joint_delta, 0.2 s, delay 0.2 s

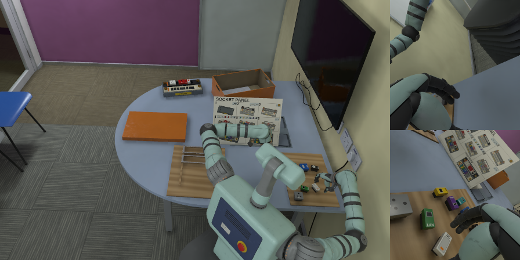R joints 73 31 -39 78 101 -87 0, 595 -20 102, 0 0 -100, 28 96 0, 56, tips 13 5 105, 20 73 106, 6 73 105. L joints 58 78 -40 113 141 -85 -33, 439 223 132, 0 0 -100, 17 99 0, 54, tips 13 -6 104, 20 -72 105, 5 -73 106. Torso joints 161. Base. Camera -551 -384 1419, 46 57 -68, 79 -61 2

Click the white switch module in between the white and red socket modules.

R532432496376474530433499t500500500i500500500m500500500 L500500500501500500500499t500500500i500500500m500499500
